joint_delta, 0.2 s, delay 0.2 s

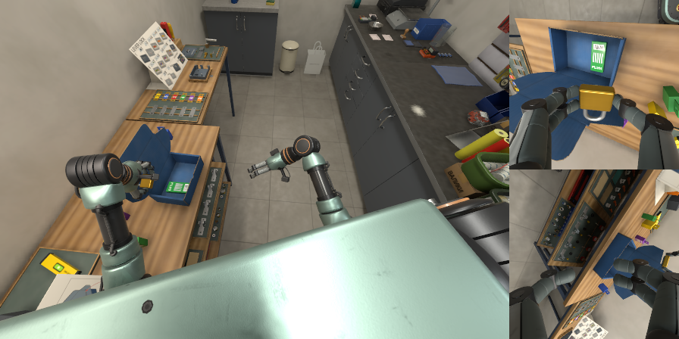R joints 1 9 108 53 -92 -96, 450 -112 166, 16 70 -70, -35 70 62, 50, tips 0 -34 131, 12 33 132, -12 33 132. L joints 6 9 127 5 -109 -13, 481 277 241, 40 6 -91, -88 30 -37, 44, tips 0 34 145, 12 -27 146, -12 -28 146. Torso joints 824. Base. Camera 118 -18 770, 50 -13 -86, -26 -97 0

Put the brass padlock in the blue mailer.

R499501501501500500501i500500500m500500500 L611380254395584283485t500480494i500515496m500514496 B500500500
